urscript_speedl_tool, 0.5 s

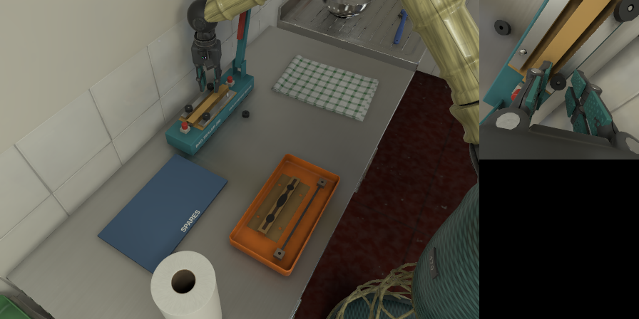R -101 738 903, 1 100 0, -99 1 13, 33. Base. Camera 832, -1 78 62, 100 1 0

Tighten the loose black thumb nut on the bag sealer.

speedl(in_tool([-0.001, 0.000, 0.001, 0.00, 0.01, -2.17]), a=5)
rq_move(179)
set_base([0.000, 0.000, 0.000])
